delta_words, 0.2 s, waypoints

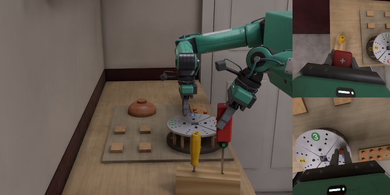R 149 523 1350, -1 100 0, 0 0 100, 17. L 206 395 934, -48 87 9, 19 0 98, 42. Base. Camera 635, -1 32 95, 100 2 0

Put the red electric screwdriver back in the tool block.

R down 7 tipaway 0 close 17 L right 1 down 8 close 10 B500500500
